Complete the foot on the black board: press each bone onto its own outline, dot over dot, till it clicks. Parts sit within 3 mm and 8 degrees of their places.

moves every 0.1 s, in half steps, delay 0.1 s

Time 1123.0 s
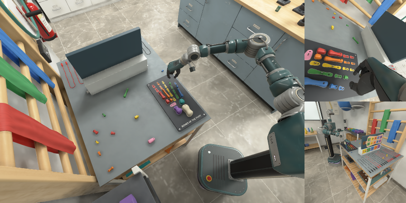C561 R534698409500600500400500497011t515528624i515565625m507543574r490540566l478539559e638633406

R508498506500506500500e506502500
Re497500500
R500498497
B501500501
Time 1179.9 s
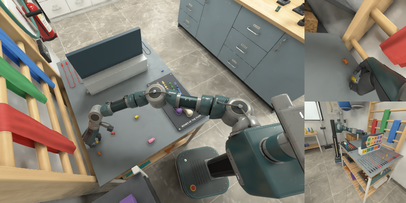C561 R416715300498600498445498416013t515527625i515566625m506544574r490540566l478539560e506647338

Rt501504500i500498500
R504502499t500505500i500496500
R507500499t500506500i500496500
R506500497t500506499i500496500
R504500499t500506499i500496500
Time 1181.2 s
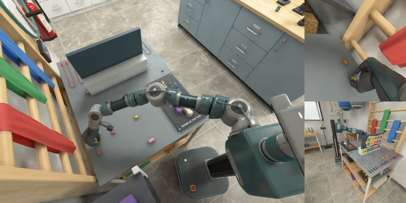C561 R416712301499600498445498416001t515535624i516558625m506544572r490540563l479540557e506646340

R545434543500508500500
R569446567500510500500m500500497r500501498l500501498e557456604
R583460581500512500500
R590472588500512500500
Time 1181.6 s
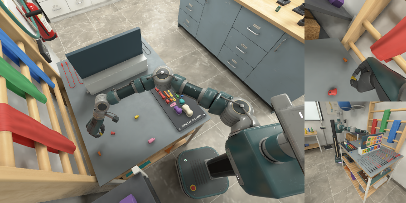C561 R427700312498600499440498420001t515535624i516558626m507544568r490541561l479540555e514637357

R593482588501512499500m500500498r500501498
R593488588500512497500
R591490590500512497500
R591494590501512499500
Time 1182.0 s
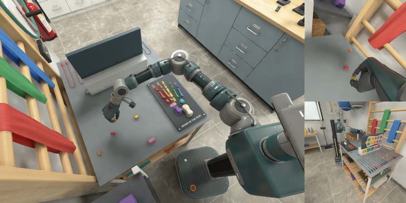C561 R446697332498600499432498427001t515535624i516558626m507544566r490542559l479540554e534633379

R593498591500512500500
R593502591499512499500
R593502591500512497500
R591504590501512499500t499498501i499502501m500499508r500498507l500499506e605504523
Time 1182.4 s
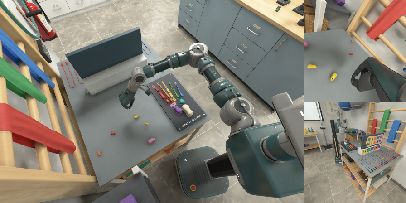C561 R466696352498600499425498433000t516540623i517553624m507544566r490542559l479540554e558633391

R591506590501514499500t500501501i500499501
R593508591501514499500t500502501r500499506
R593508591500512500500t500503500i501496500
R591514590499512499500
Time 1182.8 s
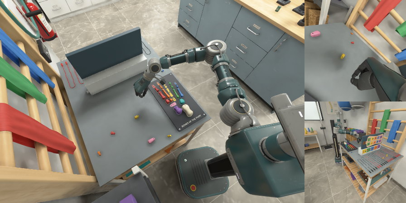C561 R485698373498600500419499441000t515540625i516553626m507543574r490540566l479539560e581633395

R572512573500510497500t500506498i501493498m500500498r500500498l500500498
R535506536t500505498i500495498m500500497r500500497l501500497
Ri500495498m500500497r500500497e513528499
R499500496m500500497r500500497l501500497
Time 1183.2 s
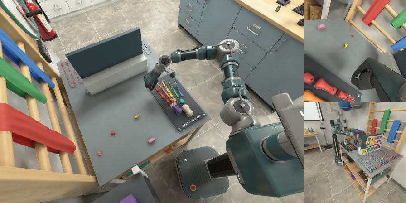C561 R497700385499600499416499446000t515541624i517552625m507543572r490540564l479539558e595632394

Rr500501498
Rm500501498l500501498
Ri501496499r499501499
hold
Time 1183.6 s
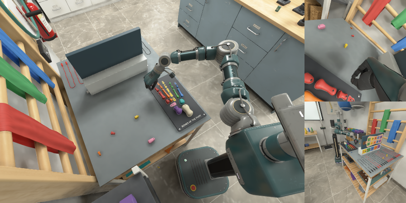C561 R497700385500600499416499446000t515541624i517552625m507544569r491541561l479540555e595633394

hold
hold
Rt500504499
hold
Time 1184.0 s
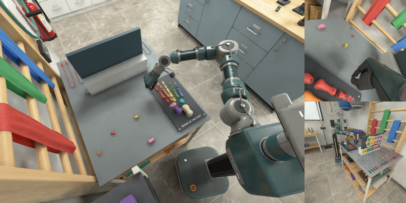C561 R497700385500600500416499446000t515541624i517552626m507544569r490541561l479540555e595633394

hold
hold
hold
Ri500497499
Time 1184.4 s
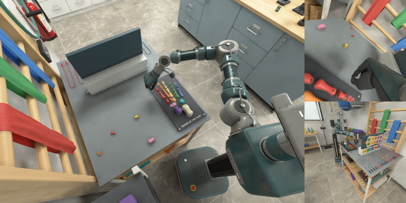C561 R497700385500600500416499446000t515541624i517552626m507544569r490541561l479540555e595633394

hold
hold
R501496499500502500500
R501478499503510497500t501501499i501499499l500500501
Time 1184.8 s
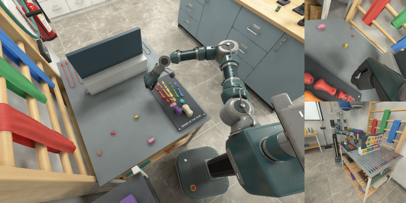C561 R497700385500600499416499446000t515541624i516552626m507544569r490541561l479540555e595633394

R501456499507520496500t500494499i500506500m500499503r500500502l500500502
R501432499509530492500t500487500i499513500m500499505r500499503l500499504
R503412500510540487500t500486500i498514500m500500505r500498503
R501392501513548485500t500491501m500500502r500500502l501499503e494484500
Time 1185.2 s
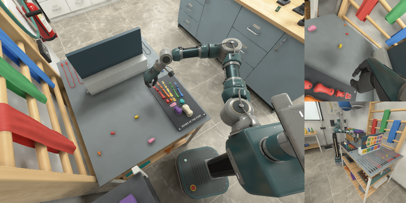C561 R497689385505600504408506461004t515533624i516561626m507543572r490540563l478540558e597630394

R500382503513554482500m500500501r500500502
R499386504510552482500
R500400506507546482500
R500420503504538484500
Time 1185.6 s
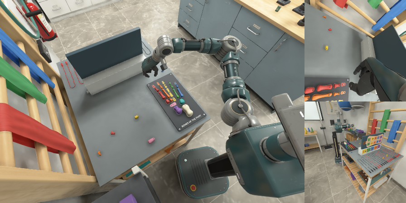C561 R498665387519598508402520499014t515526625i515567625m507543574r490540566l479539560e594627394

R501442501501528487500
R501468499501514493500
R501488499500504497500
hold
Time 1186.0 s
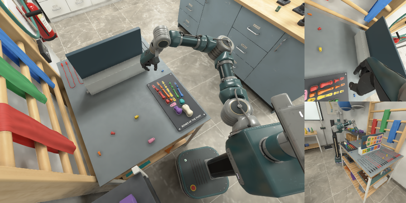C561 R498654388528596506405526516014t515526625i515567625m507543574r490540566l479539560e585627395

hold
Rt500501500
hold
R499500496
R497500494
R499500496
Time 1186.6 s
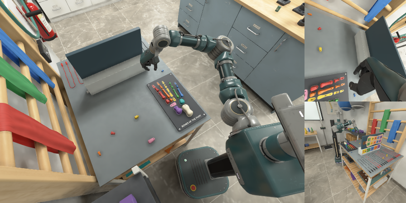C561 R498655388528596506405527516013t515527625i515567625m507543574r490540566l479539560e585627395

hold
hold
R511516492493508504500t500497500i500503500
R523536483482518510500
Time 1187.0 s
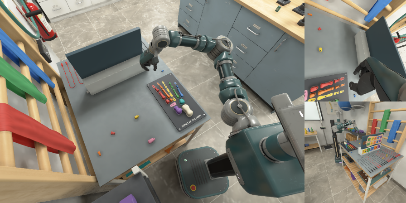C561 R497655387527596505405526516013t515527625i515567625m507543574r490540566l479539560e584627395

R530558473474526514500e574502495
R527576465470532518500
R509594455467540518500
R488604448466544517500
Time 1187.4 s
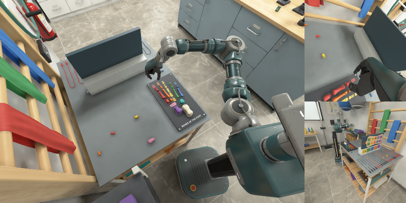C561 R502669380515597481407521532017t515524625i515570625m507543574r490540566l479539560e598627394

R459600445473544513500
R437588442477544506500
R418572437482546498500
R407554434487548493500
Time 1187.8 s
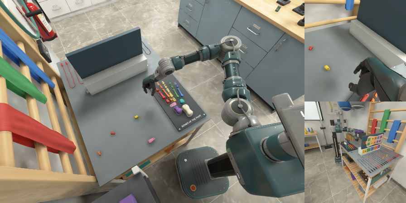C561 R492690367499592460421524556017t515524625i515570625m507543574r490540566l479539560e595627394

R401532429490550487500
R399514423492552483500
R402500417496554482500
R406492410502554482500e338528441
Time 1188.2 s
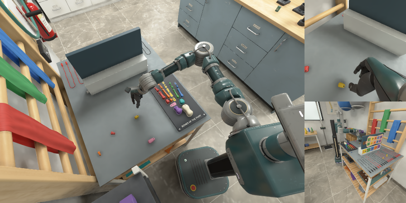C561 R470696352493589455450536579017t515524625i515570625m507543574r490540566l479539560e565634393

R412494405509554480500
R414498402513554479500
R420512399520552477500
R426522399527546476500
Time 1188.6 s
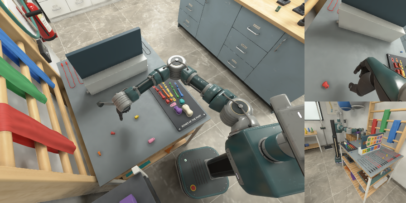C561 R450696332491593465491534594017t515524625i515570625m507543574r490540566l479539560e530639375

R440534408533534479500
R457542425537522483500
R478544452535510490500
R495538475530500496500
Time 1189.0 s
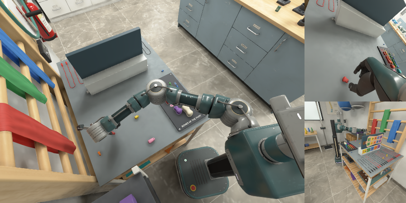C561 R439704315500600491516508598017t515524625i515570625m507543574r490540566l479539560e506643342

R500522492517498500500
hold
hold
hold
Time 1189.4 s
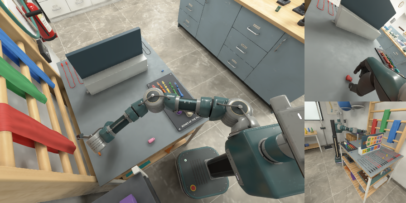C561 R438708314500600502515498599017t515524625i515570625m507543574r490540566l479539560e503645332

hold
hold
R504498499
R506498497
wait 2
R503498500
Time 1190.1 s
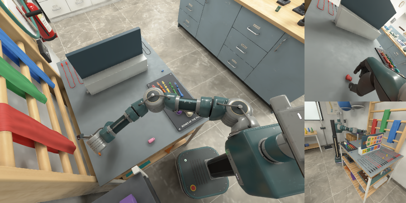C561 R438708314500600502515498599017t515524625i515570625m507543574r490540566l479539560e503645332

Re499496496
hold
hold
R494510503500498500500
R486520508501496499500
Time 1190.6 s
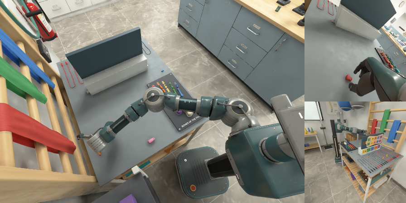C561 R438708314500600502515498599017t515524625i515570625m507543574r490540566l479539560e503645332

R490522507
R499520501
R504516499
R504512499
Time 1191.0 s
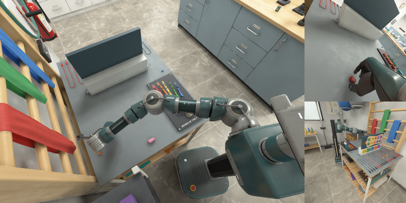C561 R436713315501600502514498599017t515524625i515570625m507543574r490540566l479539560e503647330

R501506499
hold
Rt501499500
hold
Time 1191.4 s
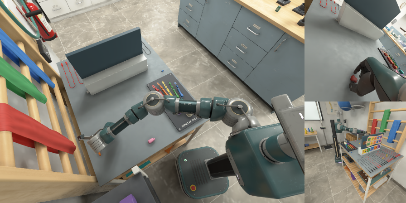C561 R436714315501600502513498599017t514525624i515570625m507543574r490540566l479539560e503648329

Rt501503500i500498500
Rt501505500i500496500
R503500500
R503498500t501505500i500496500
Rt501505500i500496500
Rt501504500i500496500
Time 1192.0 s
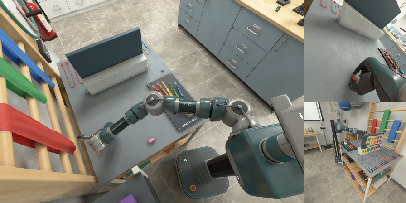C561 R436714315501600502513498599010t515529624i515566626m507543574r490540566l479539560e503648329

Rt500505500i500496500
Rt500505500i500496500
Rt500505500i500495500
R504496499t500503499i500496499l500500499
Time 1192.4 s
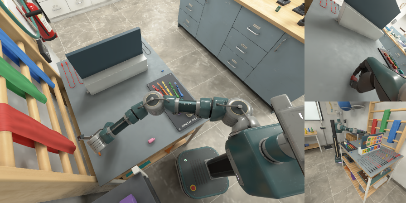C561 R436714315501600502513498599005t515533625i515562626m507543574r490540566l479539560e503648329

R504480499500496500500t501504498i501495498m500500497r500501498l500500498
R506460503499490501500t500507498i501492498r500500497l500500497
R517442520500472503500m500500497r500500497e514462565
R534438540501454501500m500500497r500501497l501501498
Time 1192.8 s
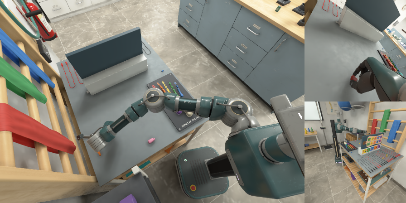C561 R437709316500600502507498600004t515533625i515561626m507543572r490540563l479539557e503646332

R553448563500440500500
R563462578500434500500
R569474584501430501500
R573484582500430500500e617478627
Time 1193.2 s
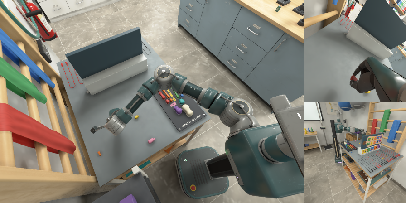C561 R448699331498600502463498593004t515533625i515561626m507543569r490541561l479540556e515637359

R574490584499430501500
R573494585499432501500t501508498m500500499l500500499
R573498588500432500500
R573500588500430500500
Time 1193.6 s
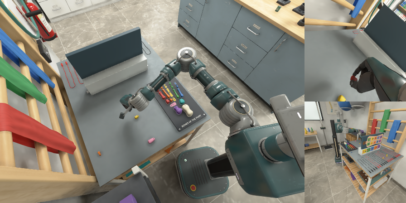C561 R465697352497600500418498557004t515533625i515561626m507544569r490541561l479540555e552635388

R573502588499430501500
R570504585499432501500
R562504577499440501500
R552504567499448501500
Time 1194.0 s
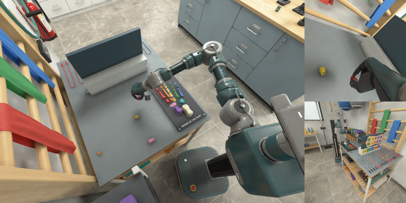C561 R478698368498600498401498516004t515533625i515561626m507544568r490541561l479540555e576635395

R548506563500452500500
R548510560501452501500
R546512558501452501500e530496496
R546512558500452500500
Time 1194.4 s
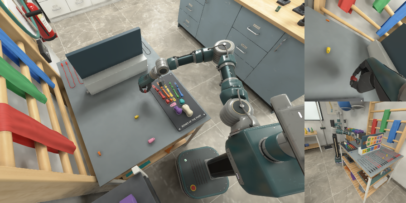C561 R488700382498600497402498480004t515533625i515561626m507544568r490541561l479540555e591633395

R551516563499448499500
R552520561497446500500
R542518548499454501500
R529514533501468501500
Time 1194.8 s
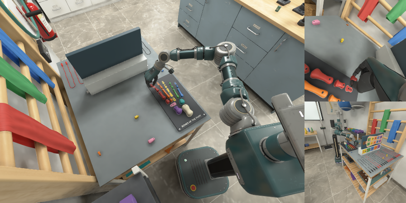C561 R498704396500600495416497447004t515533625i515561626m507544568r490541561l479540555e594636394

R514506514501482499500
hold
R500498497
hold
